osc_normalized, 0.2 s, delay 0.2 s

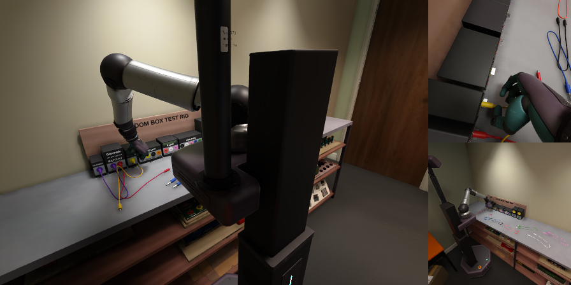R 666 164 64, 36 35 -86, -15 -89 -42, 10, tips 17 29 106, 18 65 108, 6 43 74, -10 40 66, -22 39 59. Base. Camera -328 346 515, 76 -52 -38, -58 -82 -3

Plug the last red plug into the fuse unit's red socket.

[-0.176, -0.119, 0.008, -0.135, 0.080, -0.385, 0.78, 0.000, 0.000, 0.000, 0.000, 0.000, 0.000, 0.000, 0.000, 0.000, 0.000, 0.000, 0.000, 0.000, 0.000, 0.000, 0.000, 0.000, 0.000]
